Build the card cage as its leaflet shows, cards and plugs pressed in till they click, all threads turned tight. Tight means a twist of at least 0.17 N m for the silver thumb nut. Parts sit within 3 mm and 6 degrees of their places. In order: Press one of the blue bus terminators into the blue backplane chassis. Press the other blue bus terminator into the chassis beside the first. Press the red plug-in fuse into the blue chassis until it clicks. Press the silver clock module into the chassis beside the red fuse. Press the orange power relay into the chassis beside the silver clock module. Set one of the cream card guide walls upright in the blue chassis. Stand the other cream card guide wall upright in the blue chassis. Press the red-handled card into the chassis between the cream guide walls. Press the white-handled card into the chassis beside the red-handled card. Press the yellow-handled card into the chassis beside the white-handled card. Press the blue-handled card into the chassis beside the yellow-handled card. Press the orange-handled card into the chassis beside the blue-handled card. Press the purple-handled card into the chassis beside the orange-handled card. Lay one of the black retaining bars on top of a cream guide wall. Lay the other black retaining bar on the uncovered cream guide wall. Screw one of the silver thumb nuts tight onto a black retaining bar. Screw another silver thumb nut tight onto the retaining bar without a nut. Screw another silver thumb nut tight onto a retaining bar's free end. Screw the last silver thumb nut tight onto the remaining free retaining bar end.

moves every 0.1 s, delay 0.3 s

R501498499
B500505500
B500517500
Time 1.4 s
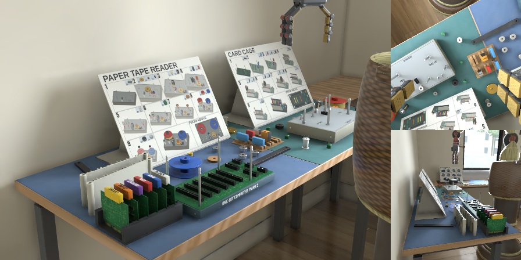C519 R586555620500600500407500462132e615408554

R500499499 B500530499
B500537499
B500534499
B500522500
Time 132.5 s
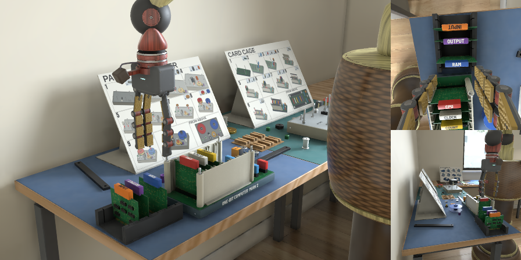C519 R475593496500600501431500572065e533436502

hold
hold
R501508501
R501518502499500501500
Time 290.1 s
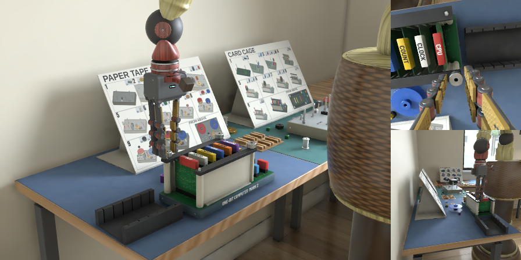C519 R482600514500600500439500420030e535439513

R501498500500442500500
R501498500500442500500
R502498500500442500500
R502498500500442500500
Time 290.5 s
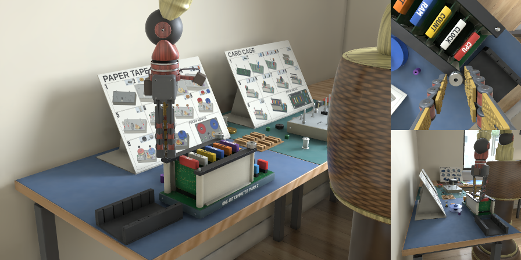C519 R482600514500600500518500402030e535439513

R501498500500442500500
R501498500501442500500
R501498500501442500500
R502498500500442500500
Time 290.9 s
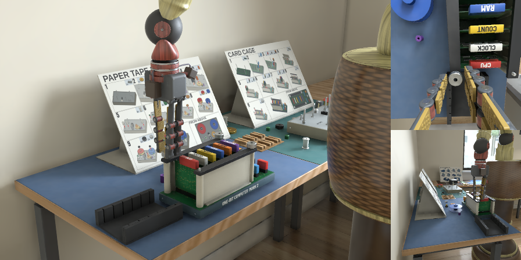C519 R482600514500600500585500448030e535439513

R502498500500442500500
R502498500500442500500
R501498500500442500500
R501498500500442500490
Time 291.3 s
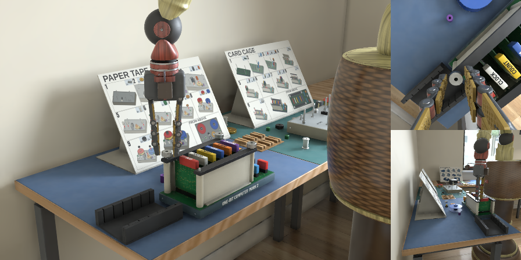C519 R482600514500600500596499528030e535439513

R502498500500442500500
R502498500500454500500
R502498500500477501500
R501498500500506501500
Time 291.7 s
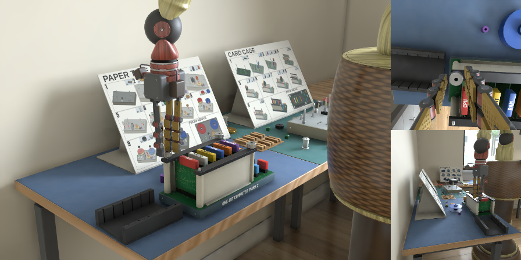C519 R482600514500600500544499590030e535439513

R501498500500534500500
R501498500499551500496
R501498500499557500500
R501498500500558500500
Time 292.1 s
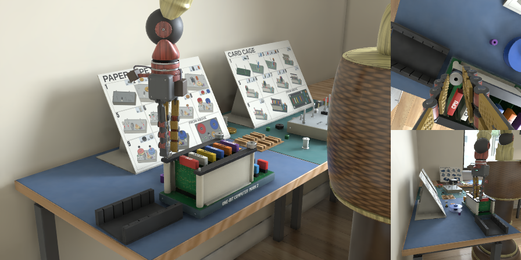C519 R482600514500600501544499590023e535439513

R501499500500558500500
R502499500500558500500
R502498500500558500500
R502498500500558500500
